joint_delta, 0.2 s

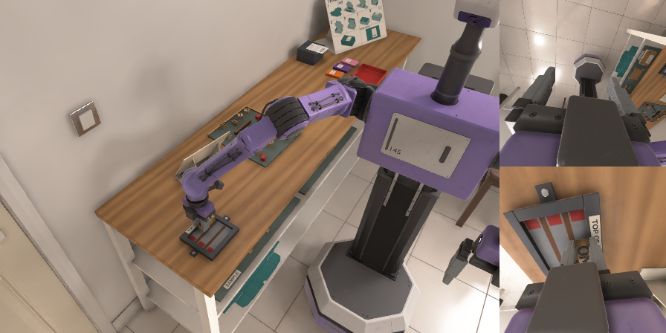R joints 108 9 -35 75 59 -53 -41, 508 -509 32, 0 0 -100, -1 -100 0, 24. L joints 146 8 26 56 19 -117 55, 573 191 469, 0 0 -100, 0 -100 0, 94. Torso joints 780. Base. Camera 1018 36 1033, -58 -40 -71, -57 82 0

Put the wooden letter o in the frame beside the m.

R500502500501500502496495 L500499500499500500501500 B500500500
